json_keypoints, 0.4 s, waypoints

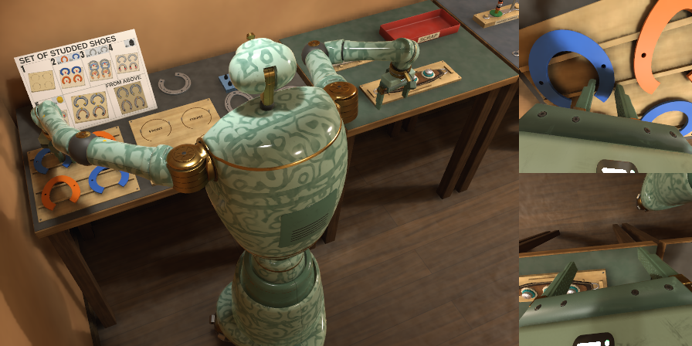R 170 -574 111, 0 0 -100, 0 100 0, 110. L 583 500 21, 0 0 -100, -58 -81 0, 36. Base. Camera -747 494 1303, 56 -32 -77, -51 -86 -1
{"right": {"points": [170.6, -574.2, 230.5, 170.5, -639.2, 110.5, 170.4, -509.2, 110.6]}, "left": {"points": [583.3, 500.9, 140.6, 567.1, 477.7, 20.7, 599.3, 523.0, 20.5]}, "base": [0.0, 0.0, 0.000]}

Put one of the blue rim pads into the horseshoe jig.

{"right": {"points": [170.4, -574.4, 230.5, 170.4, -639.4, 110.5, 170.4, -509.4, 110.5]}, "left": {"points": [582.9, 499.9, 143.4, 572.0, 483.8, 23.5, 594.0, 514.6, 23.3]}, "base": [0.1, 0.1, 0.000]}
